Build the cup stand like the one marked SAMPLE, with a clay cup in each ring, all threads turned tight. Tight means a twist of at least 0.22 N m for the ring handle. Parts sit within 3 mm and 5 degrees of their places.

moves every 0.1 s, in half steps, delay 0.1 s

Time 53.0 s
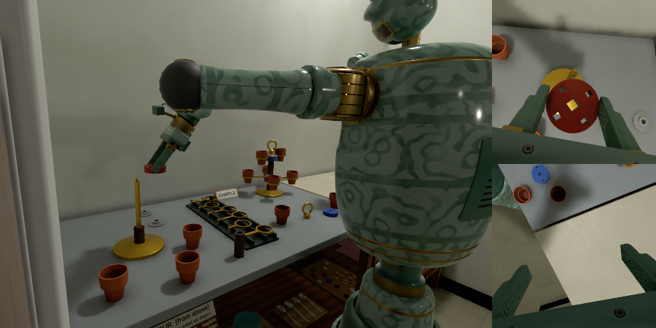C511 R617499548500600500452499588110e682461523 L433540435448582475456499590059e470487378

hold
L491498495
L481500490498500498500
L468500483
L464500479498500496500
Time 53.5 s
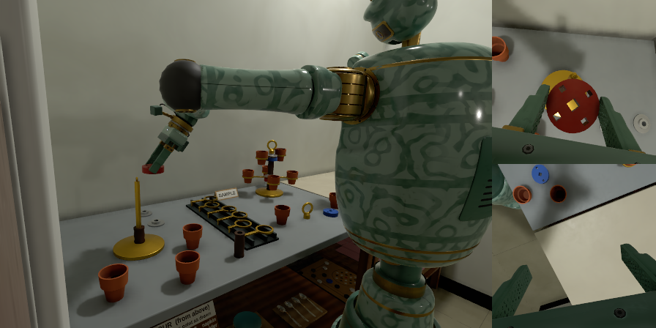C511 R617499548500600500452499588110e682461523 L432541434448582474456500590059e470487377

L466502479
L474502484498500498500
L481504490
L487506493
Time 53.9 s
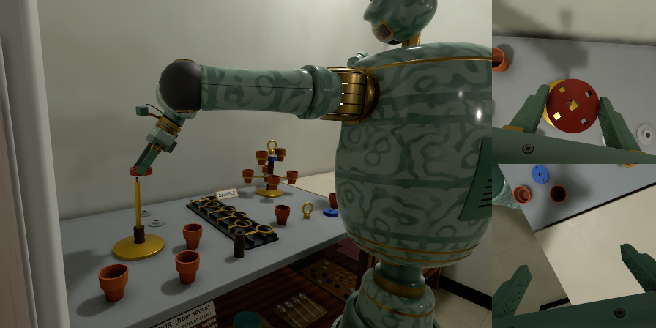C511 R617499548500600500452499588110e682461523 L425541430450583473456503590059e470487376

L491510495
L498516496
L500520498
L500520500
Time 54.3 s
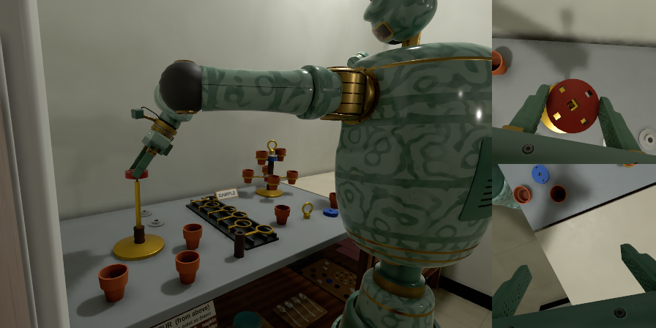C511 R617499548500600500452499588110e682461523 L423544429450582473456503590059e470488376

L502518500
L502516500
hold
hold
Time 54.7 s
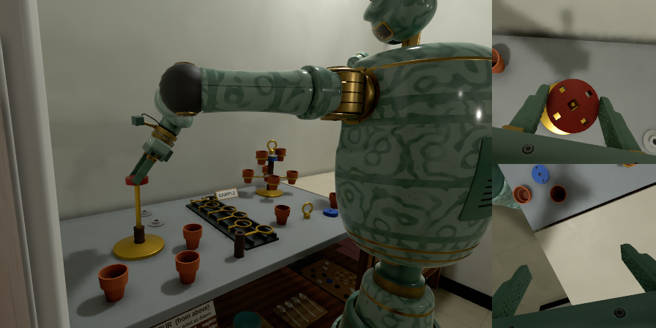C511 R617499548500600500452499588110e682461523 L423548429450582473456503590059e470488376

hold
L502510500
L502524500
L502548500
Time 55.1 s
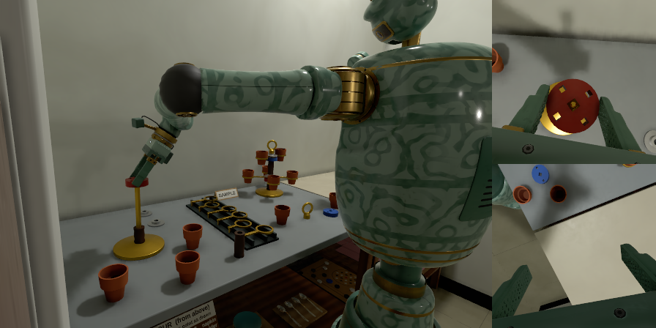C511 R617499548500600500452499588110e682461523 L423551429450582473456503590059e470489377

L500568502
L502586502500500498500
L502592502
L502586502
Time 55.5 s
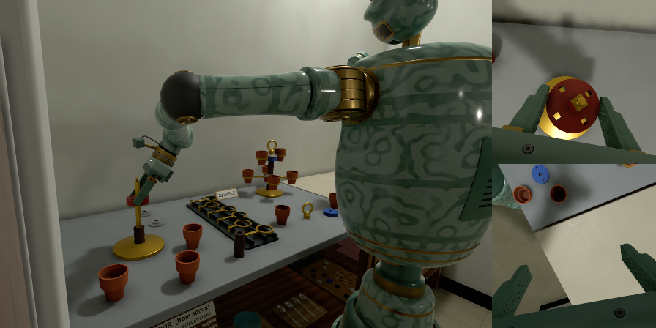C511 R617499548500600500452499588110e682461523 L423567429451583472455504589059e469493381

L502568502
L502548502
L502532502
L502522502
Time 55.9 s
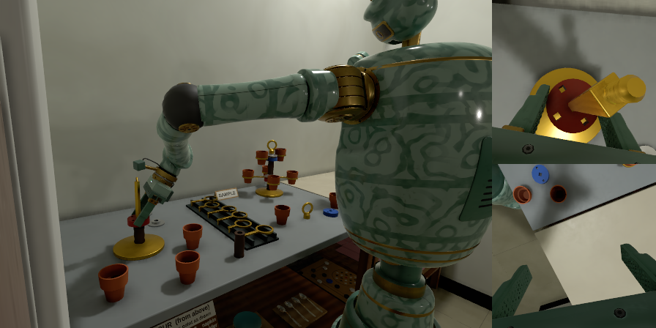C511 R617499548500600500452499588110e682461523 L423578429451583472456504590059e469496384

L502514502e499500508
L502508502e499496506
hold
hold
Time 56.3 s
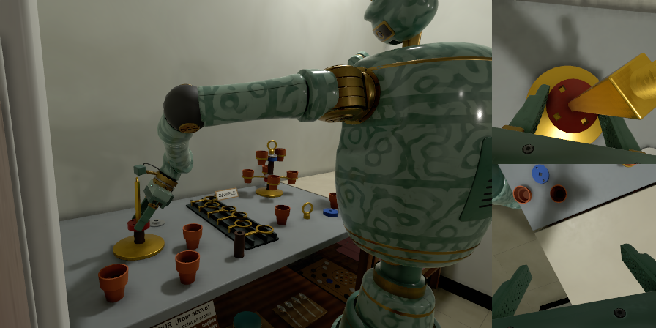C511 R617499548500600500452499588110e682461523 L423580429450582473456503590059e469497386

L502504502500500498515
hold
hold
hold
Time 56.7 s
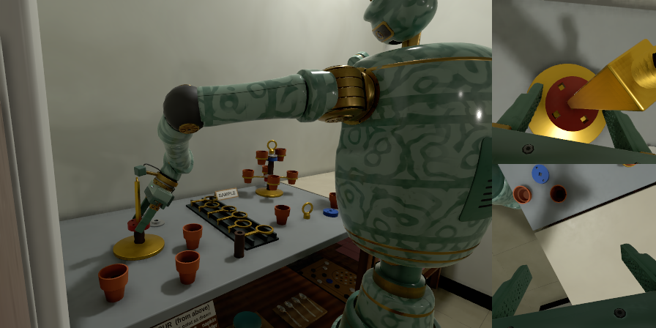C511 R617499548500600500452500588110e682461523 L423581429451583473456503590074e469497386

hold
L504488502
L511476505
L523458510
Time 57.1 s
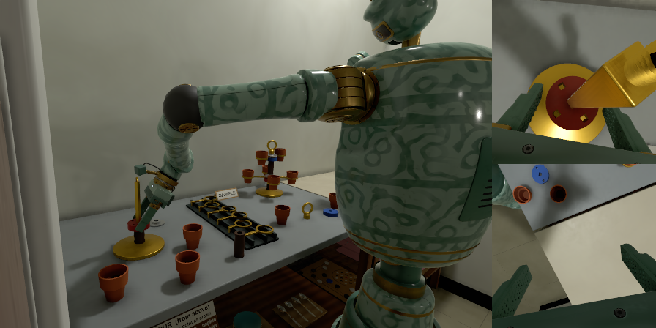C511 R617499548500600500452499588110e682461523 L423580430451583473456504590074e469497386

L541450512502498500500
L570464516502496500500
L596484517502494498460
L608500516502494498460
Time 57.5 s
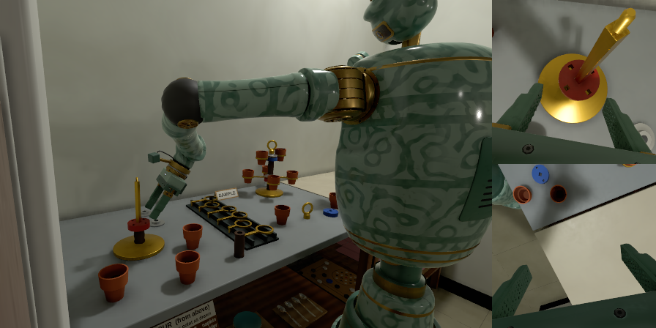C511 R617499548500600500452499588110e682461523 L437572433452583473454502589070e469494383

L610508516502494498460
L610514516502492496500
L612514516502492496500e496508545
L614514516502492496500
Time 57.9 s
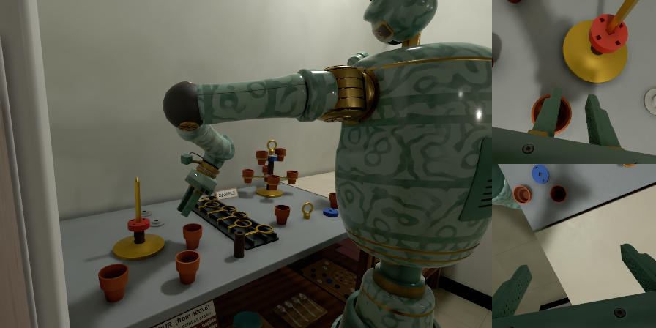C511 R617499548500600500452499588110e682461523 L460574436454584472450501586030e468496389

L612512516502492498500
L612512516502492496500
L612512516502494496500
L614514516502494496500
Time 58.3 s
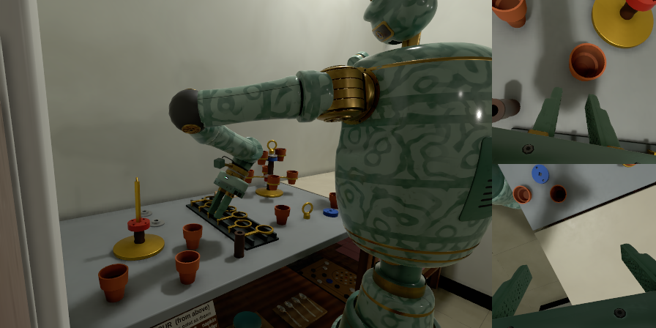C511 R617499548500600500452499588110e682461523 L482576440457586471446501584030e468499402

L610518514502494496500
L594524513502494496500
L575532511502494498500
L547532506
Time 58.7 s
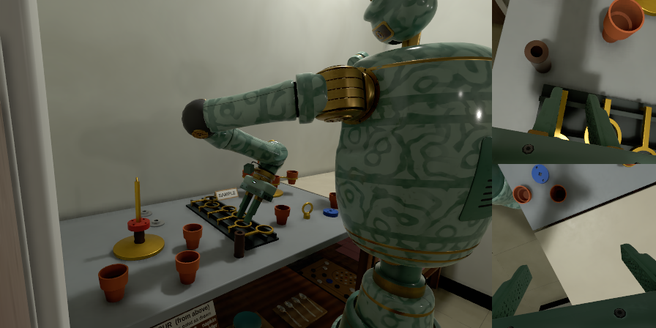C511 R617499548500600500452499588110e682461523 L500580443459586471443500582030e471502415

L520528502
L506516499
hold
hold
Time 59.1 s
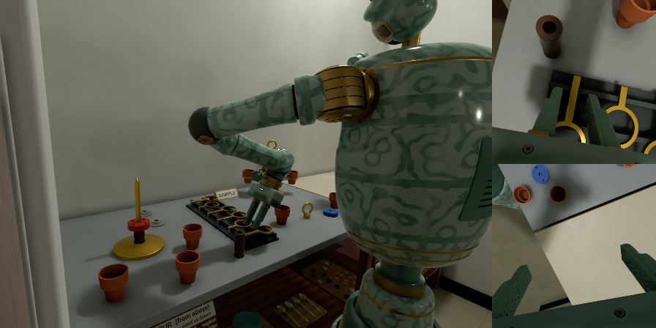C511 R617499548500600500452499588110e682461523 L504585443459586471442500581030e474507421

hold
L498508500500500498494
L498518500
L498524500
L500526500
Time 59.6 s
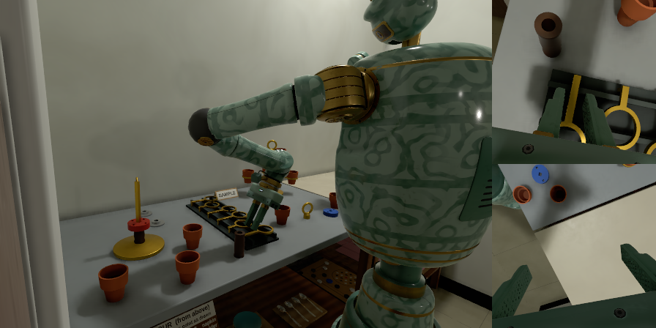C511 R617499548500600500452499588110e682461523 L504586443460587471442501581024e474508420

L500522500
L500514500502502500500
L502508500
hold
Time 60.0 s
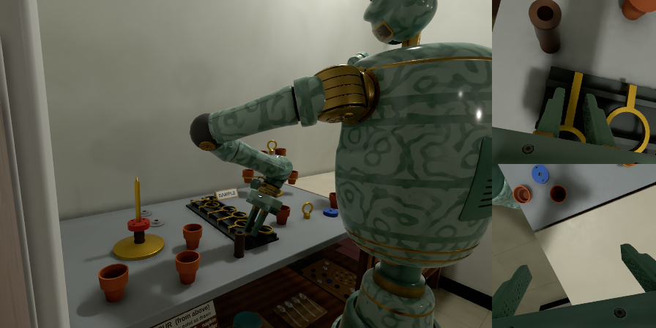C511 R617499548500600500452499588110e682461523 L504591444460587471443500582024e475511420

hold
L500498500500500500476
hold
hold
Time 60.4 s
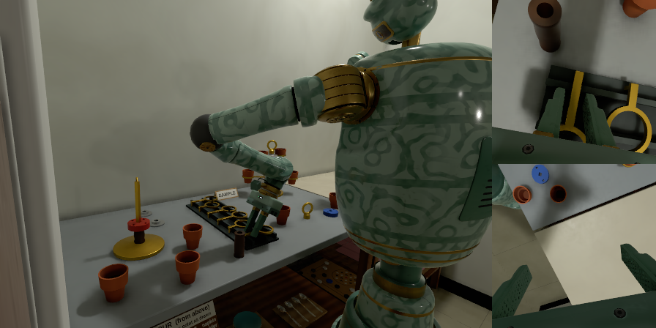C511 R617499548500600500452499588110e682461523 L504591444460587471443500582009e475511420

hold
L500496498
L500488498
L498476498
L484462499500496500500
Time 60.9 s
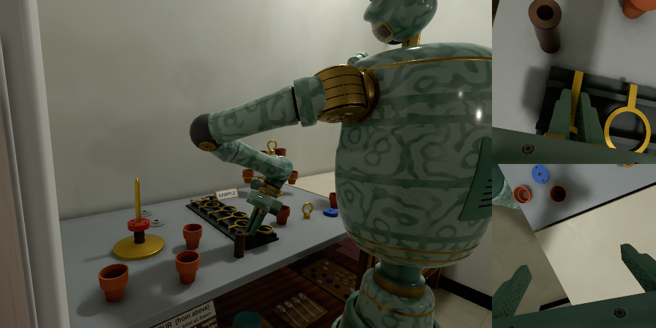C511 R617499548500600500452499588110e682461523 L504590443460587472443500582009e474509420

L466450499500490500500
L436450498498484502500
L411460498498480502500
L399470497500478500500
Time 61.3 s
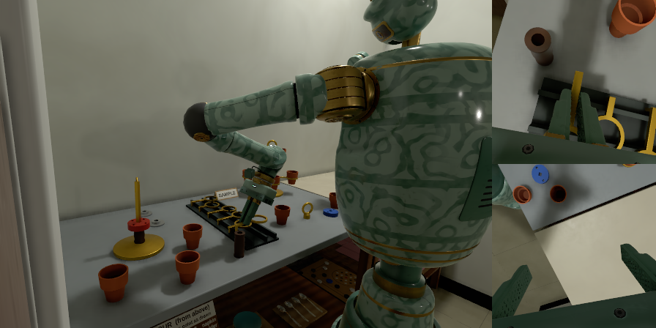C511 R617499548500600500452499588110e682461523 L495581443462587468436500577009e470501412

L397472497500476500500
L395474496500474502500
L397474497500474502500
L395474498500474502500
